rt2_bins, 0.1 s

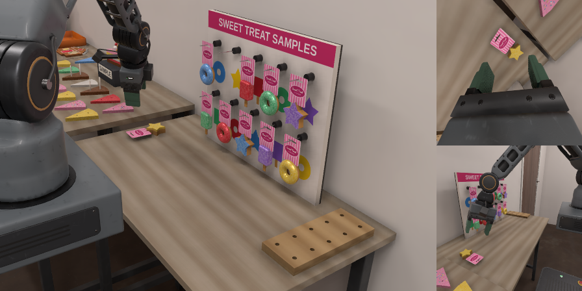R 455 423 140, 15 30 -94, 60 73 33, 66. Camera -63 -700 571, 52 73 -43, 82 -57 3

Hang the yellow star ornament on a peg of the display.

0 127 130 124 121 131 141 76
